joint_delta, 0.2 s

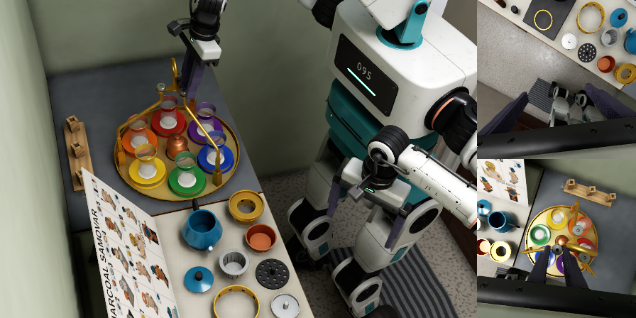R joints 118 65 -104 119 94 -87 57, 438 -292 274, 24 -2 -97, -8 -100 0, 28. L joints 106 66 -87 136 108 -97 97, 300 241 258, 0 0 -100, 43 -90 0, 128. Torso joints 387. Base. Camera 957 722 1352, -36 -53 -76, -86 51 5

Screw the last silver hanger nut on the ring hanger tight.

R494510508497507505417472 L500501500500499500499500 B500500500
